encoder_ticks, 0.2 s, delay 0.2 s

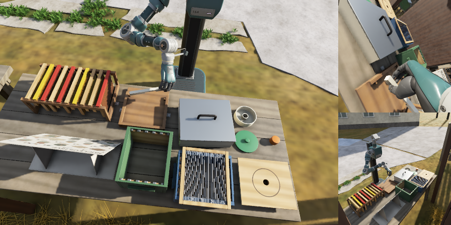R joints 37 42 -41 120 29 -86 21, 528 -145 141, 11 -26 -96, 91 41 -1, 12, tips 15 33 124, 21 61 125, 4 59 125, -13 53 121, -28 57 109. Torso joints 621. Base. Camera 1207 -109 1052, -50 0 -87, -9 99 5
2470,2528,1576,3413,2383,1070,2282,12,15,33,124,21,61,125,4,59,125,-13,53,121,-28,57,109,621,0,0,2048

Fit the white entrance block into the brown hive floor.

2397,2486,1539,3373,2201,1029,2443,0,16,48,119,20,53,122,4,52,122,-13,53,121,-28,57,109,621,0,0,2048
